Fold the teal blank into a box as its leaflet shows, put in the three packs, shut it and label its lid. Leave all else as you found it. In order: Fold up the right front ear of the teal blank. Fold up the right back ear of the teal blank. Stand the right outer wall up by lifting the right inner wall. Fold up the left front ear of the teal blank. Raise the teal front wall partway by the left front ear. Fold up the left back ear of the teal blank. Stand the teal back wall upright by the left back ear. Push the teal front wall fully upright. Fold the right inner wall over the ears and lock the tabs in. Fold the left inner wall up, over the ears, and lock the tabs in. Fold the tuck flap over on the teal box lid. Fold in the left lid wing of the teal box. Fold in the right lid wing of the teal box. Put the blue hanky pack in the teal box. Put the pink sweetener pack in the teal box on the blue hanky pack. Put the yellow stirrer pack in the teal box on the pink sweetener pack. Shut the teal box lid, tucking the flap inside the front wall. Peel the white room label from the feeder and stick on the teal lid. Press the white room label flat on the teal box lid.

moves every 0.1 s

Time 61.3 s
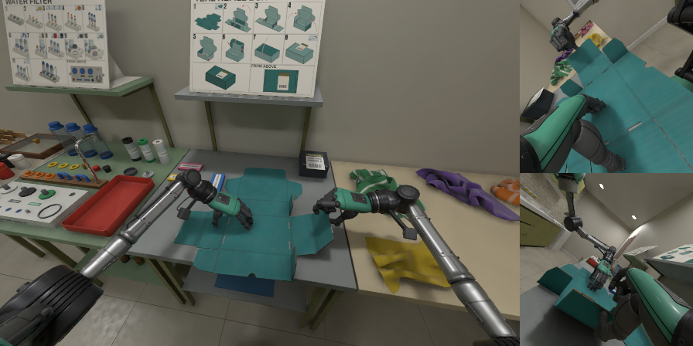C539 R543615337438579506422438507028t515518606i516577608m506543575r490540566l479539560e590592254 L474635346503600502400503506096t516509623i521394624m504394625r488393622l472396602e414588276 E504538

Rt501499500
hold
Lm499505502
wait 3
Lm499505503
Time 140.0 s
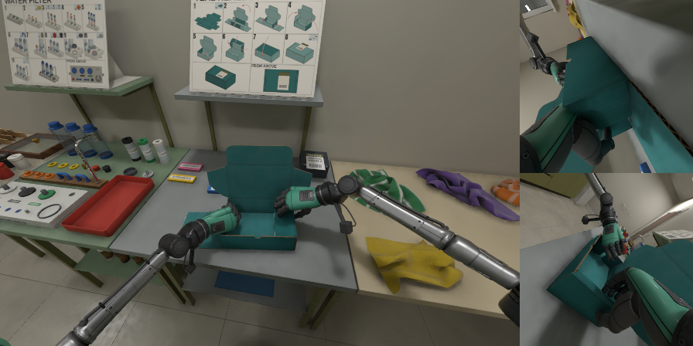C539 R521625347484595526402482502035t515522624i521571626m504571625r487572621l473574609e599573269 L471626355500535594400500500000t518464607i519450608m507455562r490457556l478458551e407598239 E504538

R496511501499500485500t501502500e493493513
R497514500499500489500
R499511501500500494500i500499500m500499500r500496500l500496500
R500508501t501507499i500497500m500498499r500495500l500494500
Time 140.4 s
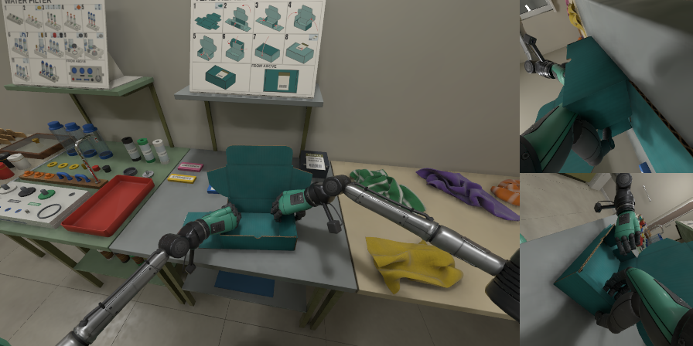C539 R520629347499597526400499502036t515521624i521572625m504571625r487571621l473574609e596571273 L471626355500535594400500500000t518464607i519450608m507455562r490457556l478458551e407598239 E504538

R499505501t501510498i500495499
R499502500500500500500t500508499i500496500
Rt500506499m500499500r500499500
Rt500505499i500499500r500499500l500499500
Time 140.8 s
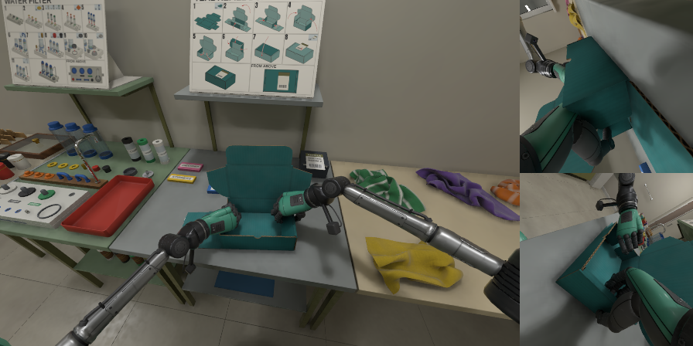C539 R521631347501597526400500503030t515524624i521569625m504569624r487567621l473569609e596571273 L471626355500535594400500500000t518464607i519450608m507455562r490457556l478458551e407598239 E504538

Rt501503500i500501500m500500501
Rt501504500i500500499
R500501501t501513497i500495499m500498499
R503501501t502524493i500489498m500495498
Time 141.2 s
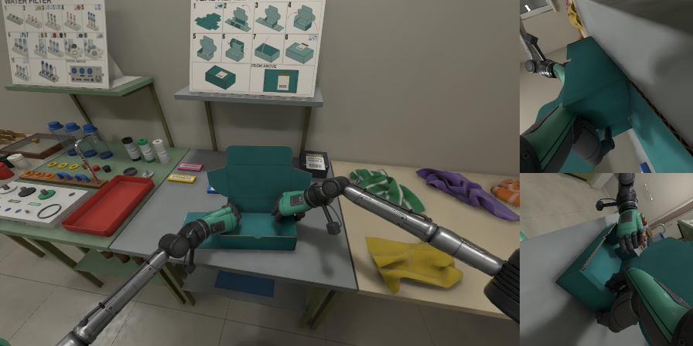C539 R521631347501597526400500502030t515524624i521569624m504569625r487566621l473568609e596571273 L471626355500535594400500500000t518464607i519450608m507455562r490457556l478458551e407598239 E504538

R504500500t503529490i500486497m500493498
R502498500
R500497500t503521492i499489497m500494499r500496500l500496500
R500496500i499491497m500495499r500495500l500495500
